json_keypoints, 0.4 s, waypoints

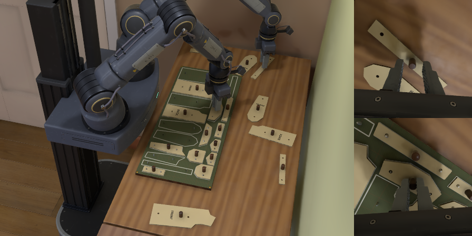R 394 96 40, 0 0 -100, 61 -79 0, 11. L 525 418 31, 0 0 -100, 34 -94 0, 30. Base. Camera 612 -1298 1294, -19 71 -68, 97 26 0
{"right": {"points": [394.0, 96.0, 159.5, 384.8, 108.5, 39.5, 403.7, 84.2, 39.5]}, "left": {"points": [525.0, 418.8, 150.6, 533.5, 394.9, 30.7, 516.6, 441.9, 30.5]}, "base": [0.0, 0.0, 0.000]}

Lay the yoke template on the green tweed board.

{"right": {"points": [394.1, 95.2, 155.1, 388.4, 103.4, 35.1, 400.6, 87.6, 35.1]}, "left": {"points": [524.8, 419.3, 143.6, 533.4, 395.5, 23.6, 516.4, 442.5, 23.5]}, "base": [-0.1, -0.2, 0.000]}
